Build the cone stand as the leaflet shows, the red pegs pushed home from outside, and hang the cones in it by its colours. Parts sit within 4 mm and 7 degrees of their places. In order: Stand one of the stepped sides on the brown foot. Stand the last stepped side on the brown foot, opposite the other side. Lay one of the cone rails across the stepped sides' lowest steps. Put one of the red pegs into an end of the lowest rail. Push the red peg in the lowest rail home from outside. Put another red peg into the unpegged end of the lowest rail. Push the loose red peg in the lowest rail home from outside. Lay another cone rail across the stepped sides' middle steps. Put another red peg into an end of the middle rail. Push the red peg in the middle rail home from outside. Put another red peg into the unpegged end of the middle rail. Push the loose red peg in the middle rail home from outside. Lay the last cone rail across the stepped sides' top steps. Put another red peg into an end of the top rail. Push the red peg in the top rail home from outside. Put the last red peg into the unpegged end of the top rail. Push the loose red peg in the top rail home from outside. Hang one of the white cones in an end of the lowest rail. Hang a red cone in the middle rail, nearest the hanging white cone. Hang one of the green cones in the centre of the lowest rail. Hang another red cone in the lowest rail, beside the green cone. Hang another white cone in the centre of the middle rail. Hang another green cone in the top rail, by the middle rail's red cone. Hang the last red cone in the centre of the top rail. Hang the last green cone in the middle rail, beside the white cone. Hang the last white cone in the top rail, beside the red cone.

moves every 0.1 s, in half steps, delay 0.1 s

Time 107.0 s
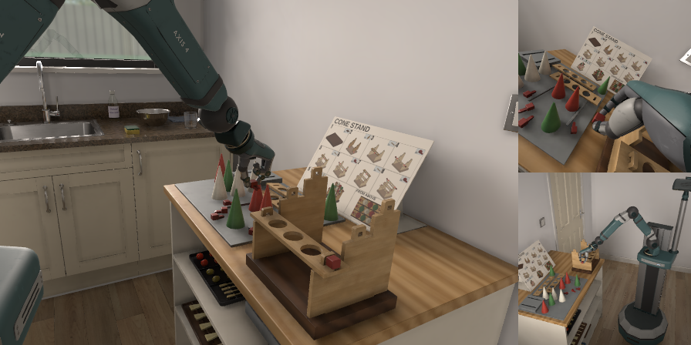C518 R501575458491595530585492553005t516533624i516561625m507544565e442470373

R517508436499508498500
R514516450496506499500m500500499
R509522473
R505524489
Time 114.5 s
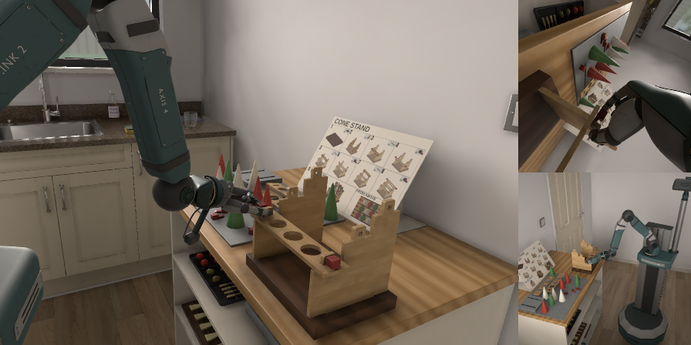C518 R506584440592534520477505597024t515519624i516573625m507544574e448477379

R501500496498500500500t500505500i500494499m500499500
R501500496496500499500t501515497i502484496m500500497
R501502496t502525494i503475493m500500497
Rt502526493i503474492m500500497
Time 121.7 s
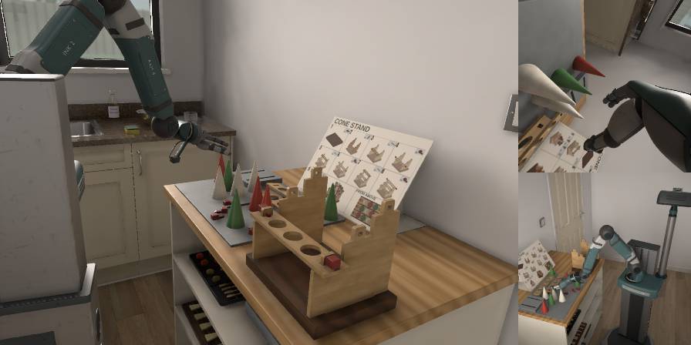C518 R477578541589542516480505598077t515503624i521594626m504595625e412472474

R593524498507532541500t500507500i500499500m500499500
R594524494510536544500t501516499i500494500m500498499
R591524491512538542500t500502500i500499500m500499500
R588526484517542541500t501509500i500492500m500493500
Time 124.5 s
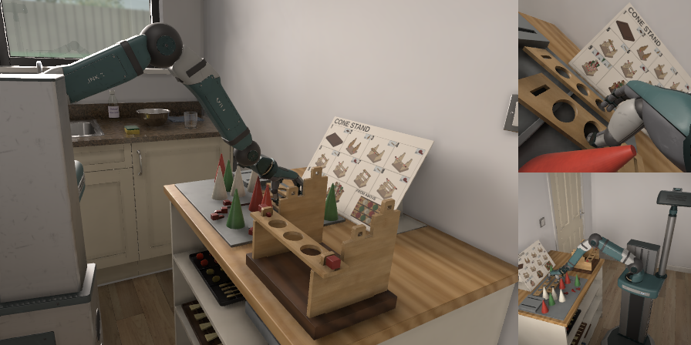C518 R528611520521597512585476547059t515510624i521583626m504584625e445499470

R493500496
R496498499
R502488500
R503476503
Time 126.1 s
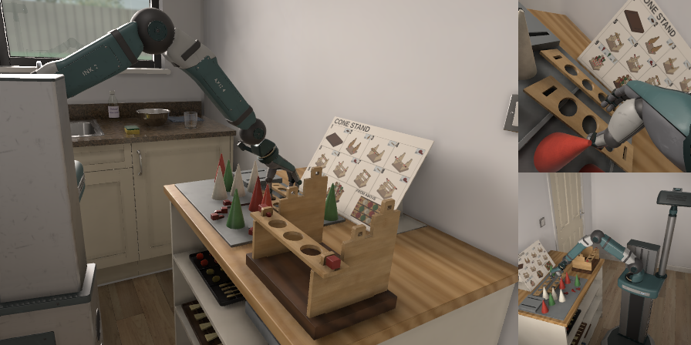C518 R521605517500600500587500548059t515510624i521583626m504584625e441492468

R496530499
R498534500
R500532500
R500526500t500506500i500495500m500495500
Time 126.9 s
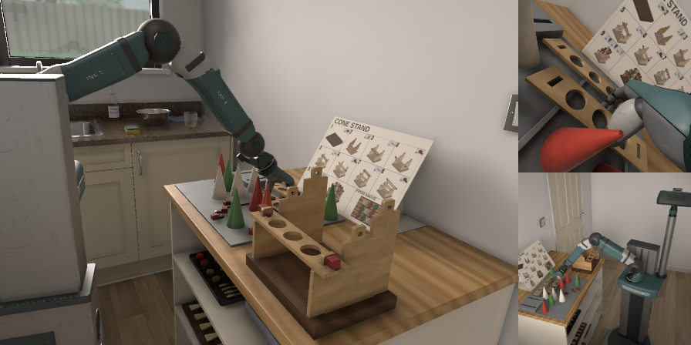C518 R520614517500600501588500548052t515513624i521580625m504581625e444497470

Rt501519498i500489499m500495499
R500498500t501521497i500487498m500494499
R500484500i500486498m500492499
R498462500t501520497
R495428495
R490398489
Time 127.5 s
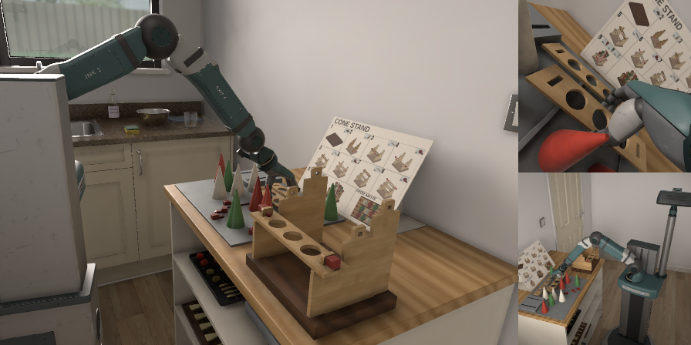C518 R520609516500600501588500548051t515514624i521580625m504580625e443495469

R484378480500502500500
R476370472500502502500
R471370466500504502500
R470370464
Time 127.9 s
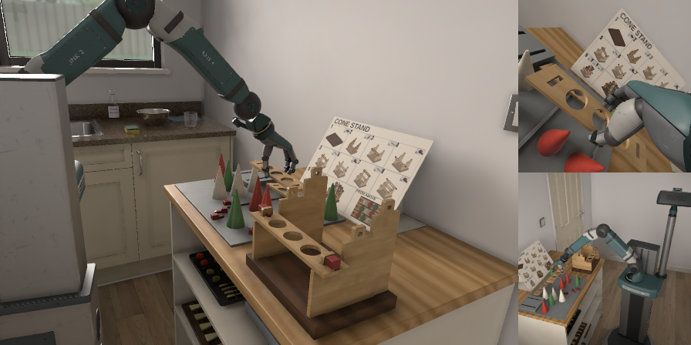C518 R516583512500600501589500546051t515514624i521579625m504580625e432479463

R470376462500504502500
R472386464
R478412472500502502500
R486442482
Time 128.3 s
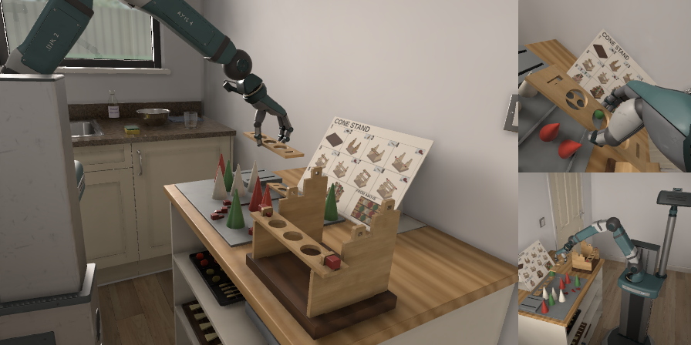C518 R510558505500600501590500544051t515514624i521579625m504580625e418466454

R494474490
hold
Rt502521496
R500500500500500500500
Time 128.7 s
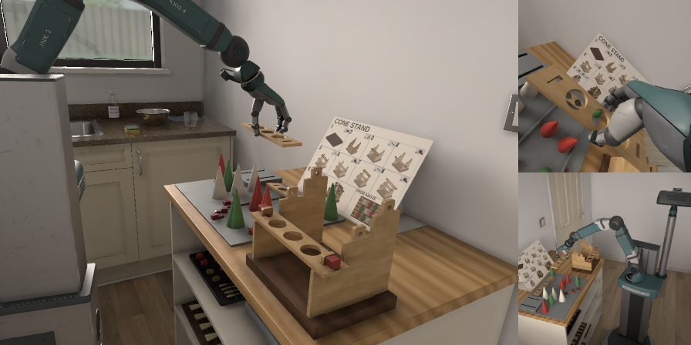C518 R509553503499600500590501544051t515514624i521579625m504580625e413463451

R500498500
B495500500
B485500500
B474500500
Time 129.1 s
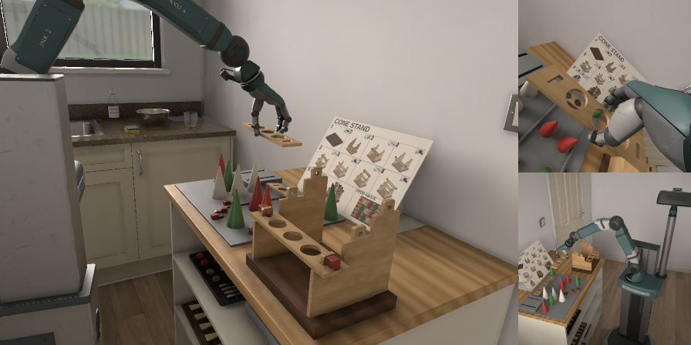C518 R509553502499600500590501544050t515514624i521580625m504580625e413463450

B463500500
B454500500
R500500500 B446500500
B441500500
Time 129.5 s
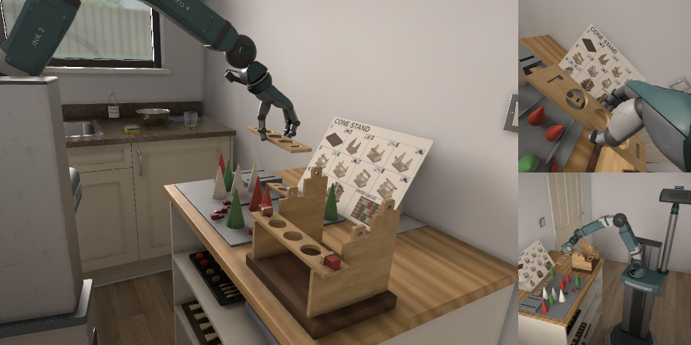C518 R514553486499600500590501544050t515514624i521580625m504580625e418463437

B435500500
B432500500
B431500499
B431500499
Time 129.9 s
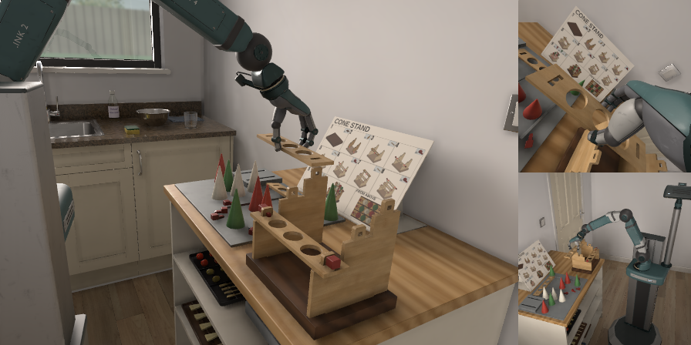C518 R522553463499600500590501544050t515514624i521580625m504580625e426463411

B433500500
B437500500
B443500500
B450500500
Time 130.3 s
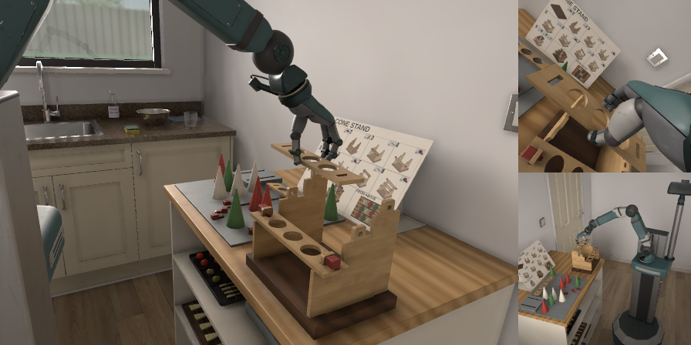C518 R532553433499600500590500544050t515514624i521580625m504580625e435463384

B459500500
B468500500
B478500500
B489500500
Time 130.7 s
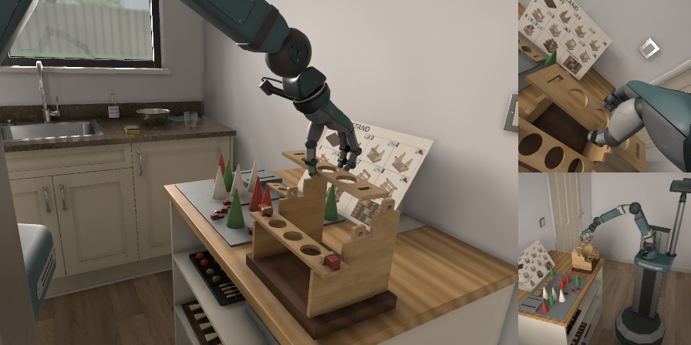C518 R537553419499600501590500544050t515514624i521580625m504580625e441463367

hold
hold
hold
hold
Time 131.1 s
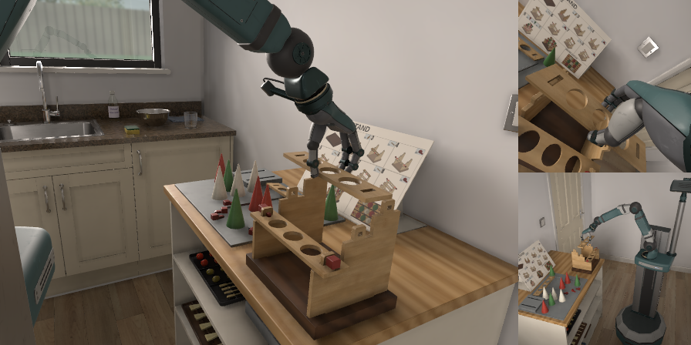C518 R538553417499600500590501544050t515514624i521580625m504580625e442463364

hold
hold
R496514507500498500500
R495532513498496500500
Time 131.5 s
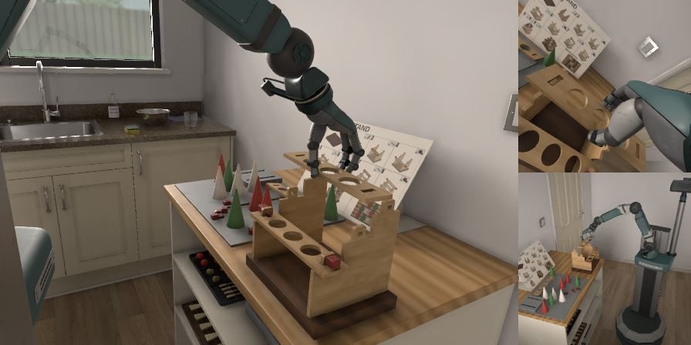C518 R538553416499600500590501544050t515514624i521580625m504580625e442463364

R493554521498494500500
R492564525499492498500
R494556517
R496538507
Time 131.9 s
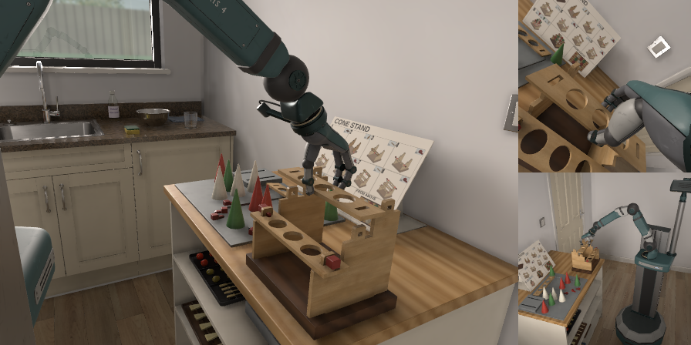C518 R536565421500600499588500548050t515514624i521580625m504580625e446466368

R498518501
R498506501500500500500
R500500502
hold
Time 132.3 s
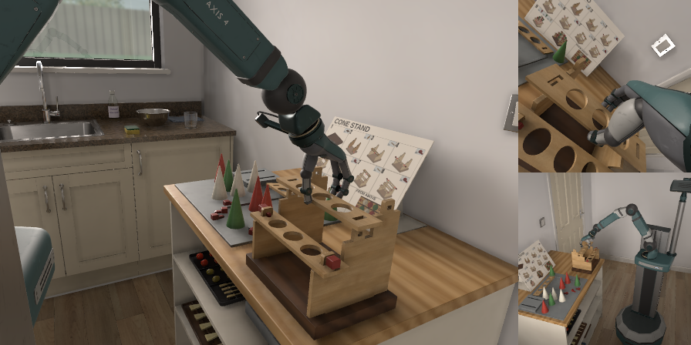C518 R536568421500600499588500548050t515514624i521580625m504580625e447467369

hold
R500504498
R502512499
R502516500
R500516500
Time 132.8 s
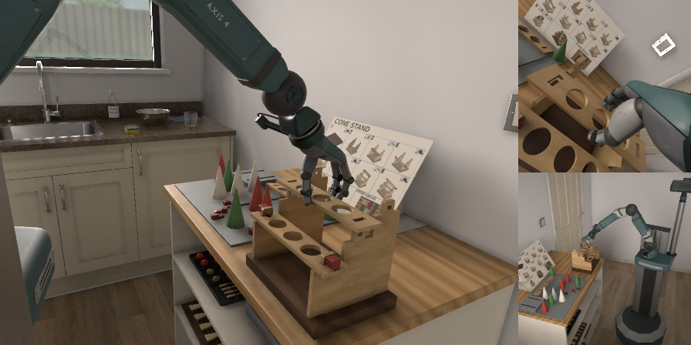C518 R536570421500600499588500548050t515514624i521580625m504580625e448468369

R498518500
R500522500
R500524500
R500524500
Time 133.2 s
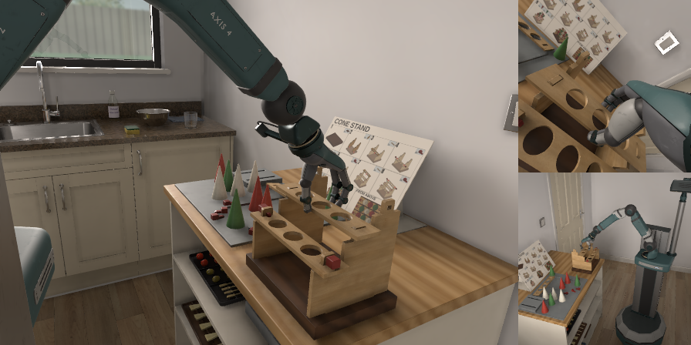C518 R536574421500600499588500548050t515514624i521580625m504580625e450469370

hold
R500504500
hold
hold
Rt502516498i499490499m500494499
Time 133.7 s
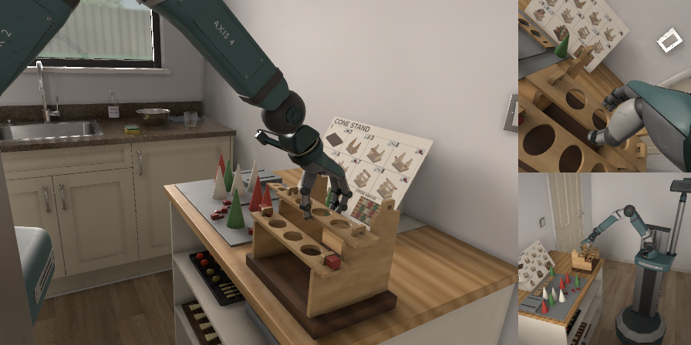C518 R536577421500600499588500548052t515513624i521580626m504580625e451470371

Rt500505500i500497500m500498500
Rt500499500i500501500m500501500
Rt500497500i500503500m500503500
Rt500496500i500505500m500505500
Rt500495500i500505500m500505500
Rt500497500i500503500m500502500
hold
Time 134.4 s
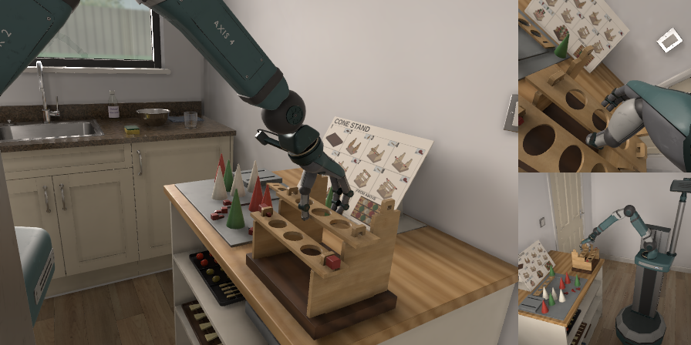C518 R536577421500600499588500548062t515508624i521586626m504586625e451470371

R500498500
R500490500
R500476500
R500458500
R498444500
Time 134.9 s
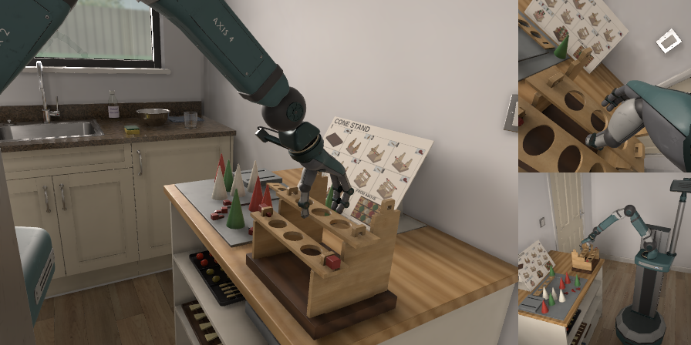C518 R536575421500600499588500548063t515508624i521586626m504586625e450469370

R498450500
R500466500
R502484500
hold
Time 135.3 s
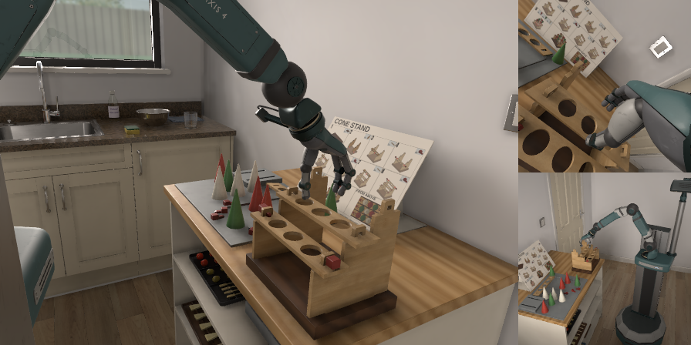C518 R536565421500600499588500548063t515508624i521586626m504586625e446466368

hold
hold
Ri500501500m500499500
Rt500495501i499506501m500488496
Rt500488500i497513500m500470481
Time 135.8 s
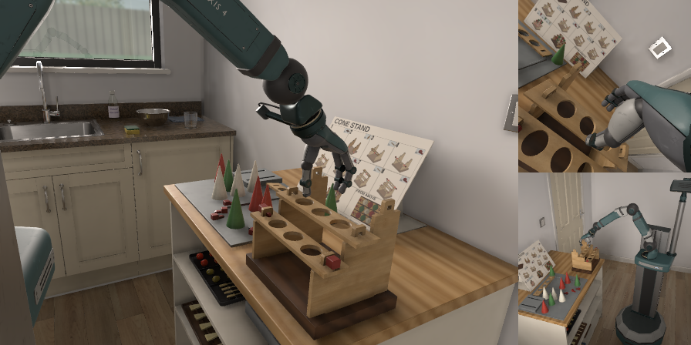C518 R536564421500600499588500548063t515508625i521587626m504584625e446466368

Rt500484499i495516498m501464463
Rt500486498i495512497m502474461
Rt500491498m501489474
hold
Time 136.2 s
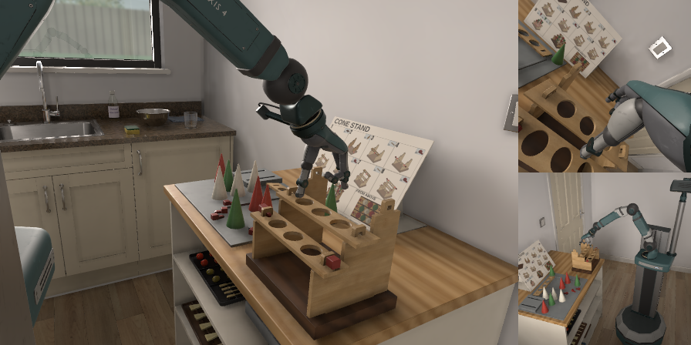C518 R536564421500600499588500548069t515490624i516604624m506545585e446466368

Ri500501500m501499493
hold
hold
Rm500500499
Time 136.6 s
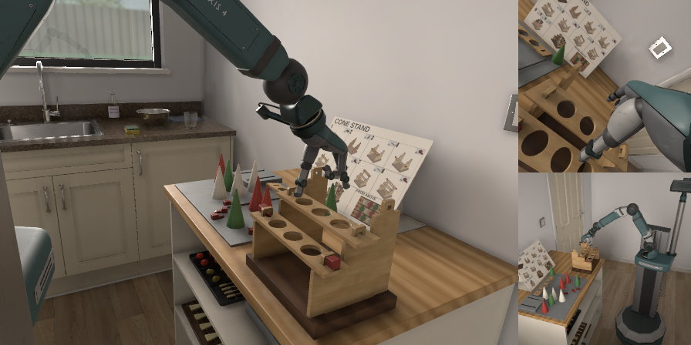C518 R536564421500600499588500548072t515488623i515606624m507544575e446466368

hold
R493500504498496500500t500516502i500484502
R481498512497490497500t500517502i500482502
R460496527493480494500t500515501i500486501
R435496546490468491500t500511500i500489500
R415494562486458488500t500511500i500489500
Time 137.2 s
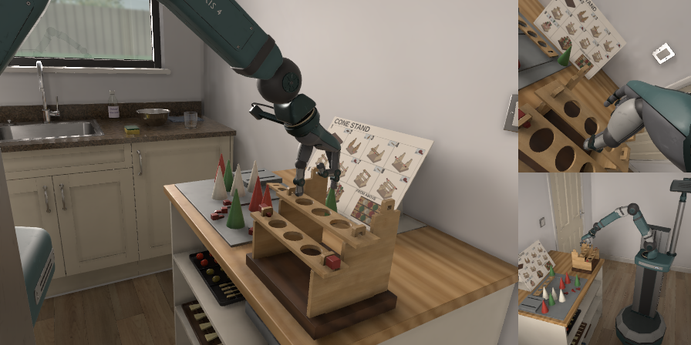C518 R532564424502600497584500555047t515504625i515589626m506544575e444465369

R401492569487452487500t500512500i500489500
R398494574487450485500t500510500i500488500
R397502578489450485500t500509500i500487500
R402512583490450483500t500509500i500494500
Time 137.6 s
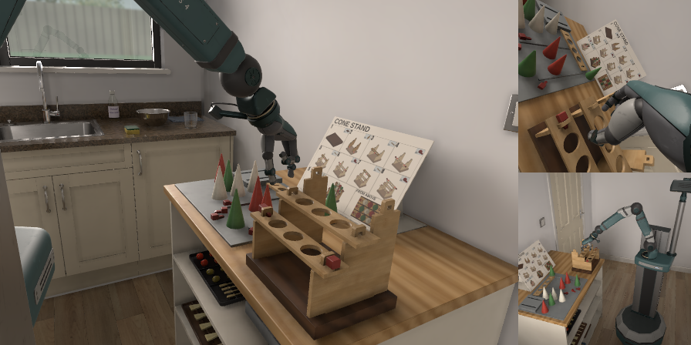C518 R514563437515598490561499579027t515517625i515575626m506544575e435462370

R408522589492452482500t500503500i500497500
R418536591494454482500t500505498i500492498m500500499
R429550596496458483500t500504500i500497500
R439562598498462483500t500506499i500495499
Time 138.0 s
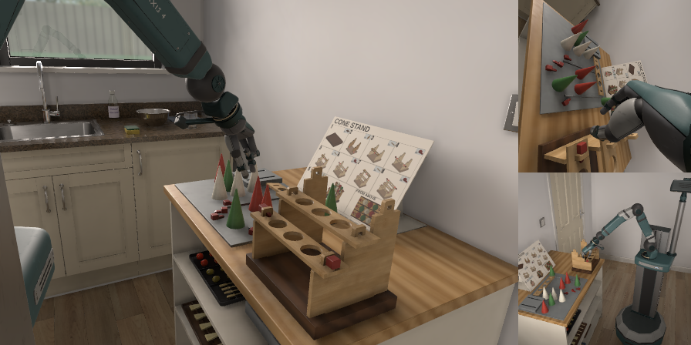C518 R496567454531595492529498596015t515524624i515566625m506544574e431462375

R450570597499466485500t501512497i502490497m500500497
R456574596501470486500t500501500i500502500m500500501
R460576595501472486500
R462578596503474486500
